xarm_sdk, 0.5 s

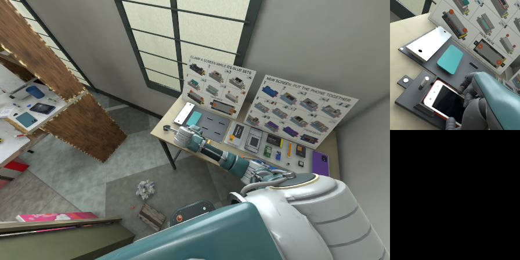R 477 -122 27, 3 3 -100, 72 -70 0, 31, tips 16 15 108, 16 79 109, 6 45 65, -10 42 57, -21 41 52. Base. Head -18 57. Camera 119 -25 691, 51 -17 -84, -32 -95 0
arm.set_servo_cartesian([476.8, -121.5, 26.8, 179.9, -2.4, 45.8])
arm.set_gripper_position(275)
arm.move_thumb(15.7, 15.5, 108.0)
arm.move_index(15.6, 78.6, 109.2)
arm.move_middle(6.0, 44.5, 64.7)
arm.move_ring(-9.8, 41.6, 57.4)
arm.move_little(-21.3, 41.4, 52.2)
base.move(0.0, 0.0, 0.0)
head.move(-18.4, 57.3)

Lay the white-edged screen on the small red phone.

arm.set_servo_cartesian([476.6, -123.1, 26.7, 179.9, -2.4, 45.8])
arm.set_gripper_position(139)
arm.move_thumb(15.6, 18.4, 107.7)
arm.move_index(16.1, 75.5, 108.7)
arm.move_middle(6.0, 44.6, 64.7)
arm.move_ring(-9.8, 41.7, 57.0)
arm.move_little(-21.0, 41.4, 52.3)
